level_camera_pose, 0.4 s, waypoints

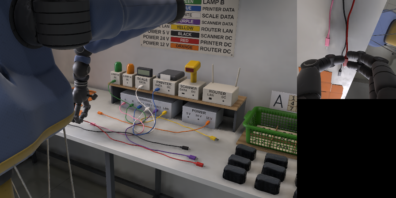R -333 614 1342, -11 99 2, -36 -2 -93, 4, tips 0 -16 158, 15 9 160, -15 12 160. Base. Camera 662, 0 35 94, 100 0 0
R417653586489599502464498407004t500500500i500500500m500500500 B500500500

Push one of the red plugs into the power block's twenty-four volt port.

R433637585490599505446499416000t500513492i500490495m500488494
